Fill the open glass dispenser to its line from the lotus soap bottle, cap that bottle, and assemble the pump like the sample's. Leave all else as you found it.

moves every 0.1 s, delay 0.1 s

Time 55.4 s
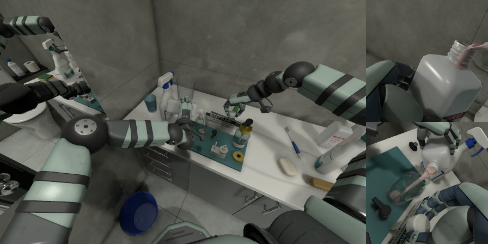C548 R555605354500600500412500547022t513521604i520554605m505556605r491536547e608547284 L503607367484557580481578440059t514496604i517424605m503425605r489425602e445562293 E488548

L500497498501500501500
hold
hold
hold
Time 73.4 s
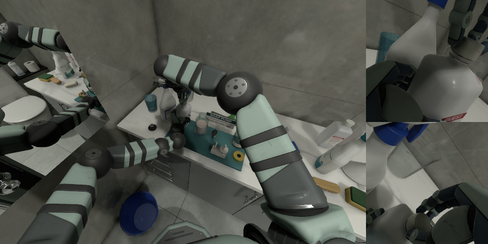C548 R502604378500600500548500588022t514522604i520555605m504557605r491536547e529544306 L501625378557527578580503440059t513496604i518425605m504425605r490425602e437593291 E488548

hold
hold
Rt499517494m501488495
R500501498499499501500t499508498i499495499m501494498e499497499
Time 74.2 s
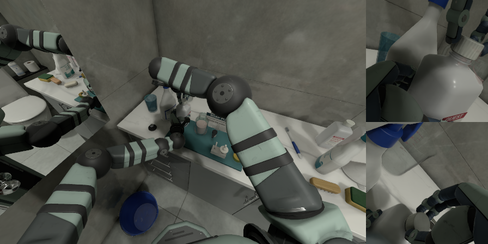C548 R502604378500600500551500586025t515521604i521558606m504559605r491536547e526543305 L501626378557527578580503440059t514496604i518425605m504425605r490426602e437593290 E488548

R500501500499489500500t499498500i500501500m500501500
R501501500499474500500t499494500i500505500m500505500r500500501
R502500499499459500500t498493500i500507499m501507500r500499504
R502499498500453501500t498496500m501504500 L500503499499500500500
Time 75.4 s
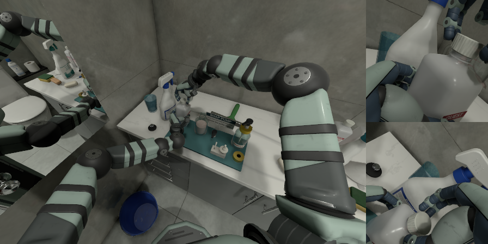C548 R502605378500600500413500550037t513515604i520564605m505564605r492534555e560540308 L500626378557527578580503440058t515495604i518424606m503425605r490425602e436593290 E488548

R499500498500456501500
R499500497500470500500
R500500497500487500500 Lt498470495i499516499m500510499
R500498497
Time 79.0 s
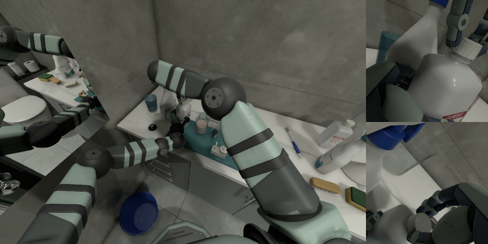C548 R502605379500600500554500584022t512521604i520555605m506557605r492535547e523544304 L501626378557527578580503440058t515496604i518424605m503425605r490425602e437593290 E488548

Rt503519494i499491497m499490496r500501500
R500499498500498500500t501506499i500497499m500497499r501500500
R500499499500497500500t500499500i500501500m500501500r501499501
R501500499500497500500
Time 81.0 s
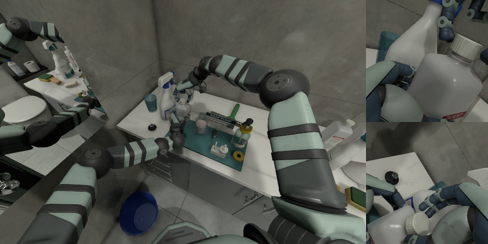C548 R502605378500600501400500509036t512515604i520564605m505564606r491534555e552548312 L500626378557527578580503440058t515496604i518424605m503425605r490425602e436593290 E488548

R500500497499488500500
Lt497470495i500516499r501504500
hold
hold
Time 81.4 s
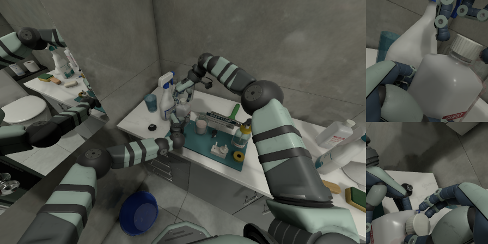C548 R502605378500600500400500490036t512515604i520564605m505564606r491534555e550552313 L501626378557527578580503440058t515495604i518424605m503425605r490425602e437593290 E488548

hold
hold
R499499499500501500500i500499500m500499500
R499499499500502500500t500504500i500495500m500495500
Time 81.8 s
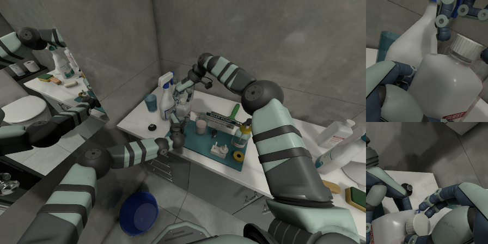C548 R502605378500600500400500491036t512515604i520564605m505564606r491534555e550552313 L501626378557527578580503440058t515496604i518424605m504425605r491425602e437593290 E488548

R499500498500503500500t500508500i500492500m500492500
R500500498500504500500t500511500i500490500m500489500
R500500498500508500500t500499500i500494500m500494500
R500500499500513500500t501501500m500498500
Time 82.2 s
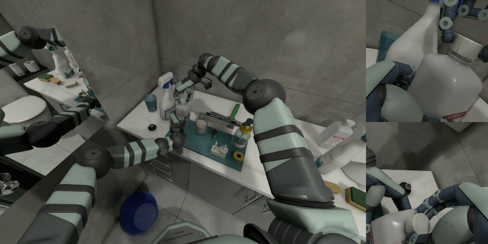C548 R502605378500600500400500495026t512518605i520557606m505557606r491534555e551550313 L500626378557527578580503440058t515495604i518424605m504425605r491425602e436593290 E488548

R500500499500527499500t502512497i499496498m500495497r500500499
R500500499500540499500t503524493i499492497m500491495r500500497
R501500499501547499500t504530489i498489496m499487494
R501500500501548500500t504528490
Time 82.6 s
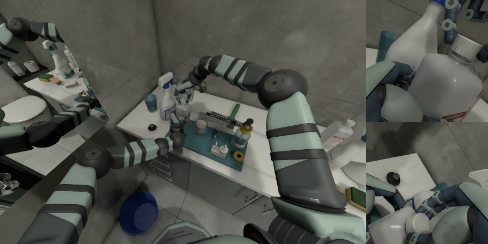C548 R502605378500600499405501531023t511519604i520555605m505556605r491534554e557542309 L501626378557527578580503440058t514496604i518425605m504425605r491425602e437593290 E488548

R500499500501548500500i498488496m499486494r500500498
R500499500501548499500i498487496r500500498e486490496
R500499500501548499500t504526491r500500498
R500499500501548499500r500500498 Lt499470495r499504500
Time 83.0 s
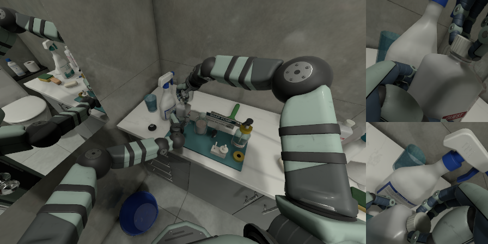C548 R502605378500600499447500585022t512521604i520555605m504556605r491534551e557535305 L501626378557527578580503440058t514496604i518425605m504425605r491425602e437593290 E488548

R500499500501548500500
R499500500500549500500r500501498
R500500500500549500500
R500500499500546499500
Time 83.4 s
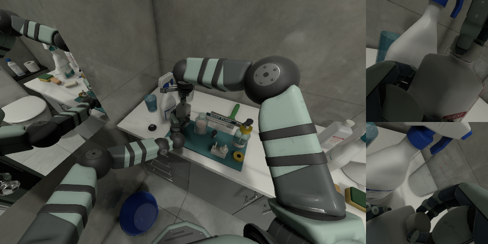C548 R502606379500600500513500599022t512521604i520555605m504556605r491534549e540535305 L501626378557527578580503440058t515496604i518425605m504425605r490425602e437594290 E488548

R499500498500529500500r500501498
R499499498
R502500498500502500500
hold
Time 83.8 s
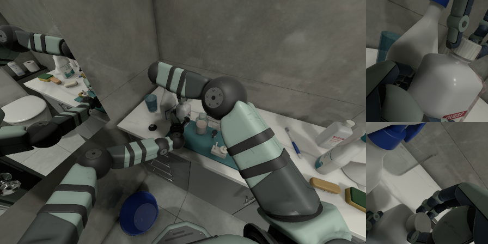C548 R502605379500600500553500585022t512521604i520555605m504556605r491536547e524544303 L501626378557527578580502440058t515496604i518424605m504425605r490425602e437593290 E488548

hold
hold
R500499499500498500500t502516496i499492498m501491497
R500499499500497500500t500503500i500499500m500498500
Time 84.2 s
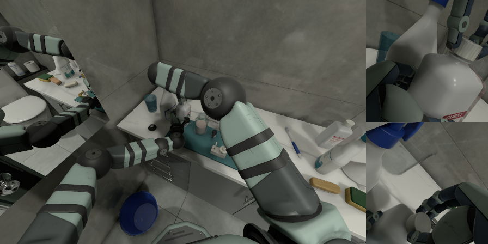C548 R502606379500600500554500584022t512521604i520555605m504556605r491536547e523544303 L501626378557527578580503440058t515496604i518424605m504425605r490425602e437593290 E488548

R501499499500497500500t500499500i500501500m500501500
R501500498500496500500
R500500498500494500500t500500499i500501499m500501499
R501499499500489500500t500499500i500501500
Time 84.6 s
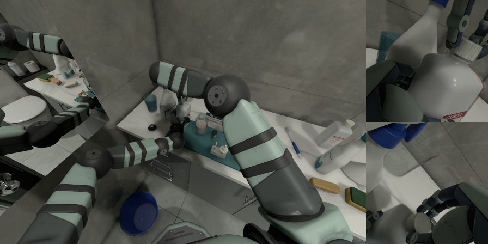C548 R502606379500600500549500587026t512519605i520557606m504558606r491536547e526541304 L501626378557527578580503440058t515496604i518424605m504425605r490425602e437593290 E488548

R501499499500474500500t500496500i500504500m500504500e532481501
R501499499500460500500t500494500i500507500m500507500r500499503
R502499498500453500500t500496500i500505500r500498505
R501500499500452501500t500499500m501503500r501498506
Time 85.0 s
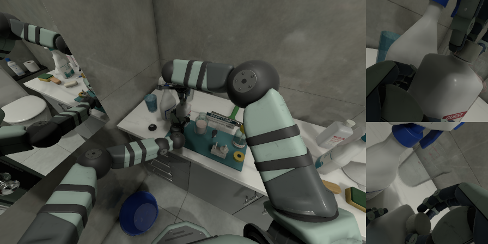C548 R502605379501600500517500598033t512516604i520561605m504561605r491535547e538534304 L501626378557527578580503440058t515496604i518425605m504425605r490425602e437593290 E488548

R500500499499451501500m501500500r500499505
R500500499499451500500r500500504 L499502499
R500500499500451500500
R499500498500452501500
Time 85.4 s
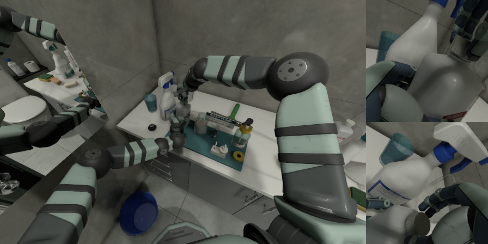C548 R502605378500600499450501587037t512515604i520563605m505564605r491534554e555533304 L500626378557527578580503440058t515496604i518424605m504425605r490425602e436593290 E488548

R499499498500452501500
R499499498500452500500
R499500499500454500500
R499500498499457500500
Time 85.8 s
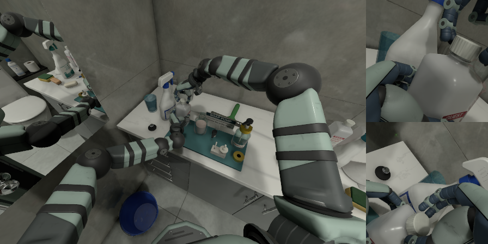C548 R502605378500600500406500534036t512515604i520563605m505564605r491534555e557540308 L500626378557527578580503440058t515496604i518424605m504425605r490425602e436593290 E488548

R499500497499470500500
R499500497500486501500
R500499497
hold
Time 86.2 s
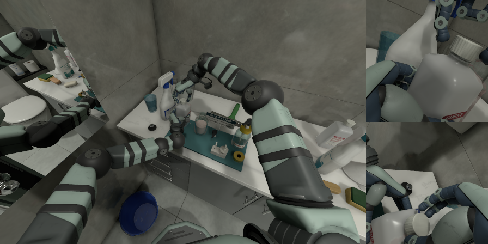C548 R502605378500600501400500490036t512515604i520563605m505564605r491534555e550552313 L501626378557527578580503440058t515496604i518425605m504425605r490425602e437593290 E488548

hold
hold
R499499498500502499500t500502500i500498500m500498500
R500499498500503499500t500506500i500494500m500494500
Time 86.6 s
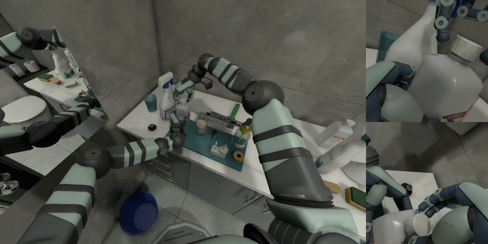C548 R502605378500600500400500491036t512515604i520563605m505564605r491534555e550552313 L501626378557527578580503440058t515496604i518424605m504425605r490425602e437593290 E488548

R500499498500503500500t500509500i500491500m500491500
R500500499500504500500t500511500i500494500m500490500
R499500499500507500500t501498500i500495500m500495500
R499500499500513500500t501505499m500498499
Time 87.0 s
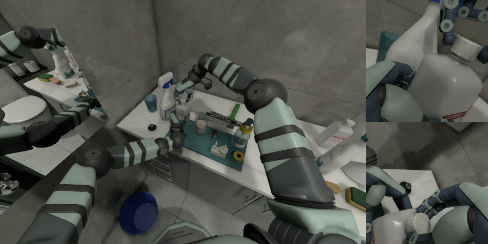C548 R502605378500600500400500495025t512519605i520556605m505557606r491534555e551550312 L500626378557527578580503440058t515495604i518424605m504425605r490425602e436593290 E488548

R500500499500527500500t502516496i499493498m500493497r500500498
R501500499500540499500t503528491i498490496m499490495e520474489
R501500499500546499500t503529490i498489496m499488495r500500497 Lt498470495i498516499r501504500
R501500499501547499500t504529490i498487496m499486495
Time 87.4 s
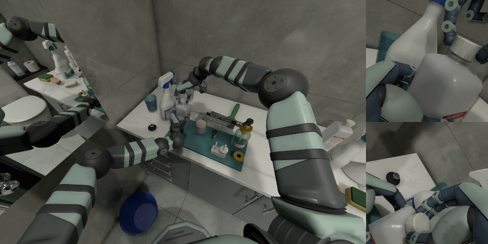C548 R502605378500600500405500531023t512520605i520555605m505556605r491534554e557542309 L500626378557527578580503440058t515496604i518424605m504425605r490425602e437593290 E488548

R500499500501548499500t504527490m500486494r500500498
R500499500501548499500r500500498
R500500501501548500500i497486495r500500498
R500500500501547500500
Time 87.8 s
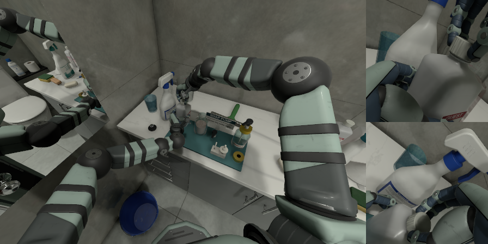C548 R502606378500600499446501584022t511521604i521555605m505557606r491534551e557534305 L501626378557527578580503440058t515496604i517425605m503425605r490425602e437593290 E488548

R501499500501542500500t506527490r500501498
R501499500500535499500
R501500500500525499500t510527490m499483493r500501498
R502500499500517500500t512527490i498489496r500501498
